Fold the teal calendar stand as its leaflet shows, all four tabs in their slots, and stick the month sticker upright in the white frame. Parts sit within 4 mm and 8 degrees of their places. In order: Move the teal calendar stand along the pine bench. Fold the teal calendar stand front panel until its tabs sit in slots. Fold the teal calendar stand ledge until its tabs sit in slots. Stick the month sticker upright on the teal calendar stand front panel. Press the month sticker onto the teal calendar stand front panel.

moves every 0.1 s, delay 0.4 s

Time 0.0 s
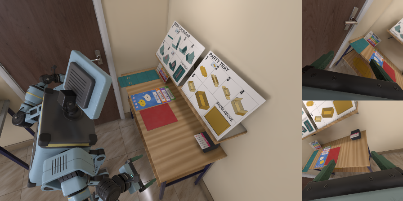C548 R499697318566551556552524418110e446734249 L348718511566540564575468442110e292724407

hold
B500501503
B501503511
B503506521
B504509532
B505512542
B506514551
B507517559
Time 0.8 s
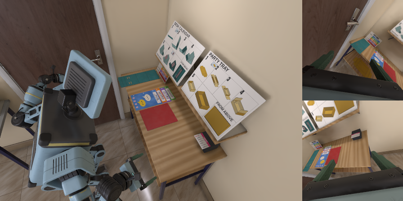C548 R500697324564551558554524419110e450734253 L344718511564540566577468445110e291724406

B508519567
B508520572
B508521576
B508523579
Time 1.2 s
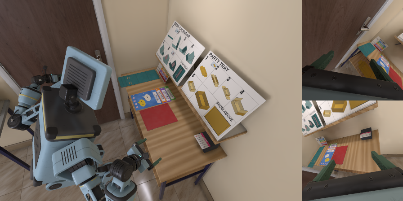C548 R506697350555551566565524428110e466734272 L324718512554540575584468456110e286724400

B509523581
B509523581
B509522579
B508521575
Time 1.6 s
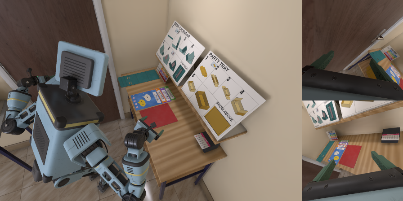C548 R507697390538551577580524444110e485734306 L293718508535540585592468476110e281724391

B508520571
B507519565
B506517558
B506514550
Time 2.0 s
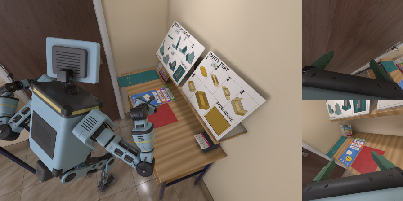C548 R498697432519551584590524465110e497734345 L262718497515540591595468499110e279724380

B505511541
B504508530
B502505520
B501502509
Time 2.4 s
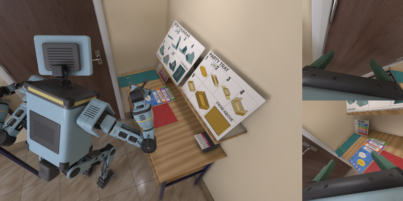C548 R484697462504551586595524481110e499734375 L241718483498540592594468515110e278724371

hold
hold
hold
hold
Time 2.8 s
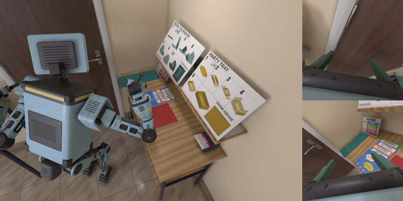C548 R478697472499551586596524487110e498734386 L234718478492540591592468521110e279724368

hold
R499500501500500501500
R497501502501499503500
R493501505502498507500
R489502509502496512500
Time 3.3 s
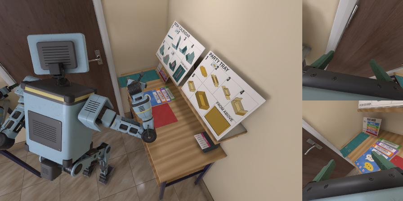C548 R479697472499551586596524487110e498734386 L234718478492540591592468521110e279724368

R485502512503495516500e496509504
R481501513504494520500e494512505
R477500514504493525500e493515507
R475497516504492530500e491518509
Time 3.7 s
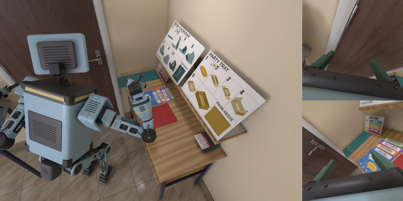C548 R476698474491549587594534491110e498736388 L234718478492540591592468521110e279724368

R473494517503492534500e490520511
R473491517503491539500e487522512
R475488517502490543500e485524512
R479484517501490547500e482525514
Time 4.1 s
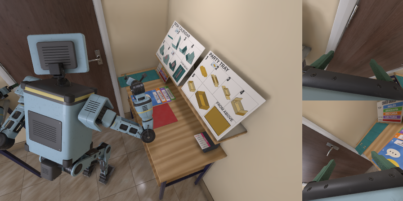C548 R468698479471538588580560500110e496740389 L234718478492540591592468521110e279724368

R484481517499489550500e481525515
R490481518497488553500e479525516
R497483520495488555500e476525517
R504486523493487557500e474525517
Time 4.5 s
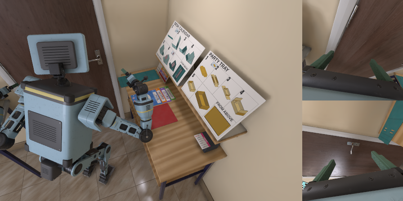C548 R457693488443503582522597511110e489752396 L234718478492540591592468521110e279724368

R510492527491486558500e472524518
R515500531490485559500e470522518
R517510536488485559500e469521517
R516521540487484559500e468519517
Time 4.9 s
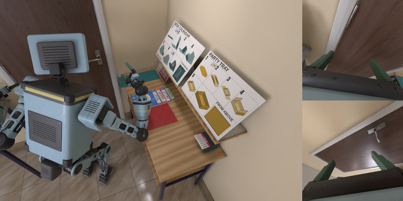C548 R455686497445460573443582502110e479762403 L234718478492540591592468521110e279724368

R511531543486484558500e468517517
R505542545484485556500
R496549546483485553500
R486555545483486551500
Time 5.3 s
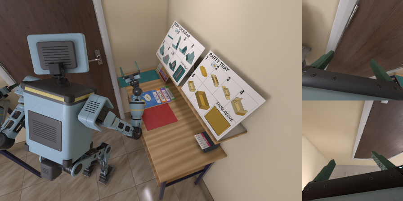C548 R462690512478435573403506476110e466771411 L234718478492540591592468521110e279724368

R476558542482487548500e468509514
R467560537482488544500e473506512
R461557531482489540500e475504511
R455554526482490537500e475503511
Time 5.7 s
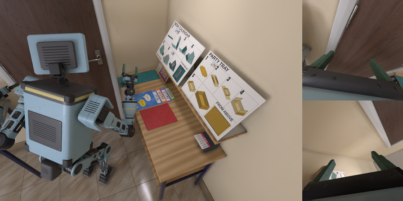C548 R461712531510449585438430465110e451777418 L234718478492540591592468521110e279724368

R452550520482491532500e477502510
R451544514484492528500e479501508
R454538510485493524500e482500507
R458531506487494520500e485499507
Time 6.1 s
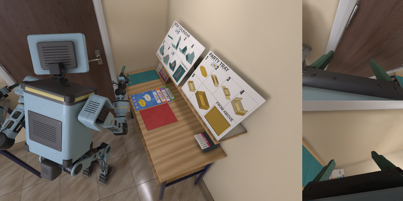C548 R445737545518482597498402482110e439779423 L234718478492540591592468521110e279724368

R464525503488495515500e488500505
R470519501491496512500e490500504
R478513500493497508500
R487508500496498505500
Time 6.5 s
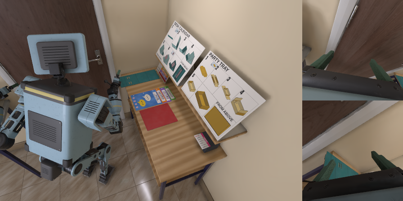C548 R425754550510509599535406505110e431779426 L234718478492540591592468521110e279724368

R495503500
hold
hold
hold
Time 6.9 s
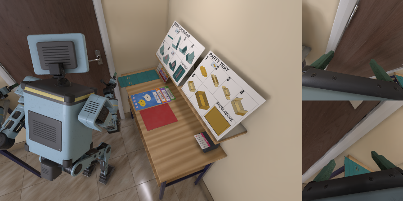C548 R415760550503520598547413516110e427779428 L234718478492540591592468521110e279724368

hold
hold
R501499500
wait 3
R503512501502500494479
R506523502504500488460
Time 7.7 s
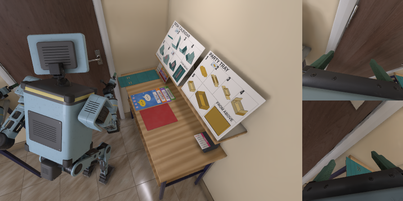C548 R415760550503520598547413516110e427779428 L234718478492540591592468521110e279724368

R508529502505501485460e502504488
R509527502505501486460e499503489
R509525502505501487466e495502491
R509521502504500489479e494502494
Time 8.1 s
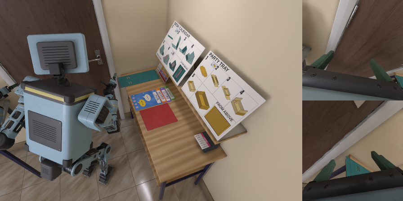C548 R416765550505517598539409514094e427780426 L234718478492540591592468521110e279724368

R510516503503500492500e497501497
R512510504502500494500
R514506505
R515503505500500498497
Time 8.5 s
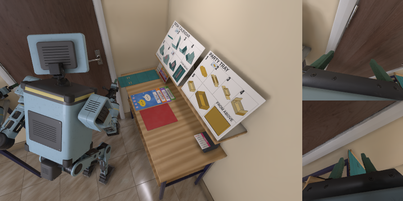C548 R419775551508510599523403508045e427781422 L234718478492540591592468521110e279724368

R515501505
R515501505500500499500
R515502505500500499500
R513501505
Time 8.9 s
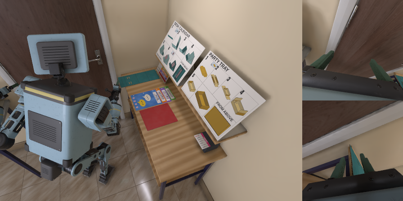C548 R426779553508507599515401505041e429781423 L234718478492540591592468521110e279724368

R508501503500500499500
R503501501
hold
hold
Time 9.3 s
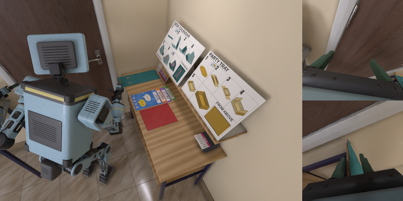C548 R432779555508506599514401505041e433780424 L234718478492540591592468521110e279724368

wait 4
R499501500
hold
R500500500
hold
R500500500501500500478
